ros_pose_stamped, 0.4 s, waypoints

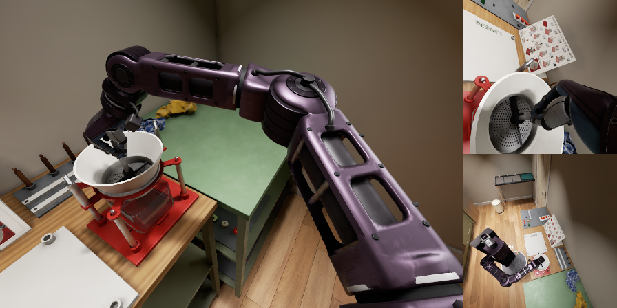R 529 136 231, 15 -5 -99, 9 99 -3, 0, tips 12 29 105, 18 36 103, 4 47 106, -9 36 47, -18 35 43. Base. Head -14 41. Camera 133 -21 530, 73 -18 -66, -24 -97 0
pose: {position: {x: 0.5291, y: 0.1364, z: 0.2306}, orientation: {x: 0.046, y: 0.996, z: -0.021, w: 0.075}}
gripper: {position: 0.0004}
thumb: {thumb_x: 0.0120, thumb_y: 0.0286, thumb_z: 0.1048}
index: {index_x: 0.0181, index_y: 0.0359, index_z: 0.1033}
middle: {middle_x: 0.0036, middle_y: 0.0473, middle_z: 0.1057}
ring: {ring_x: -0.0088, ring_y: 0.0356, ring_z: 0.0473}
little: {little_x: -0.0182, little_y: 0.0348, little_z: 0.0426}
base: {forward: 0.0000, left: 0.0000, turn_left: 0.000}
head: {pan: -0.244, tilt: 0.715}

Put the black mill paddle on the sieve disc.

pose: {position: {x: 0.5292, y: 0.1365, z: 0.2305}, orientation: {x: 0.046, y: 0.996, z: -0.021, w: 0.075}}
gripper: {position: 0.0285}
thumb: {thumb_x: 0.0126, thumb_y: 0.0171, thumb_z: 0.1044}
index: {index_x: 0.0197, index_y: 0.0574, index_z: 0.1057}
middle: {middle_x: 0.0042, middle_y: 0.0634, middle_z: 0.1053}
ring: {ring_x: -0.0088, ring_y: 0.0346, ring_z: 0.0503}
little: {little_x: -0.0182, little_y: 0.0344, little_z: 0.0446}
base: {forward: 0.0000, left: 0.0001, turn_left: 0.000}
